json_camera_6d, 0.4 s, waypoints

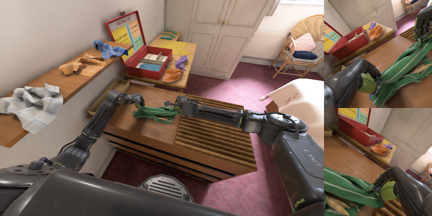R 94 -6 711, -16 44 89, 15 -88 46, 0, tips 15 43 122, 22 55 126, 4 54 125, -13 50 122, -27 53 109. L -132 -6 712, 20 62 76, -31 78 -55, 0, tips 16 -41 122, 21 -55 124, 4 -53 124, -12 -52 122, -28 -90 109. Base. Head 12 50. Camera 1314, 0 -64 -77
{"right": {"position": [0.094, -0.006, 0.711], "rotation": [-0.977, -0.203, -0.072, 0.148, -0.877, 0.457], "gripper": 0.000, "thumb": [0.015, 0.043, 0.122], "index": [0.022, 0.055, 0.126], "middle": [0.004, 0.054, 0.125], "ring": [-0.013, 0.050, 0.122], "little": [-0.027, 0.053, 0.109]}, "left": {"position": [-0.132, -0.006, 0.712], "rotation": [0.930, 0.120, -0.348, -0.306, 0.778, -0.549], "gripper": 0.000, "thumb": [0.016, -0.041, 0.122], "index": [0.021, -0.055, 0.124], "middle": [0.004, -0.053, 0.124], "ring": [-0.012, -0.052, 0.122], "little": [-0.028, -0.090, 0.109]}, "base": [0.000, 0.000, 0.000], "head": [0.208, 0.872]}

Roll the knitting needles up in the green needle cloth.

{"right": {"position": [0.092, -0.012, 0.711], "rotation": [-0.970, -0.238, -0.040, 0.193, -0.866, 0.461], "gripper": 0.000, "thumb": [0.016, 0.051, 0.119], "index": [0.021, 0.047, 0.123], "middle": [0.004, 0.054, 0.123], "ring": [-0.013, 0.050, 0.122], "little": [-0.027, 0.052, 0.109]}, "left": {"position": [-0.132, -0.030, 0.718], "rotation": [0.929, 0.119, -0.350, -0.306, 0.780, -0.546], "gripper": 0.000, "thumb": [0.016, -0.046, 0.121], "index": [0.021, -0.051, 0.123], "middle": [0.004, -0.051, 0.124], "ring": [-0.012, -0.051, 0.122], "little": [-0.028, -0.091, 0.109]}, "base": [0.000, 0.000, 0.000], "head": [0.206, 0.872]}
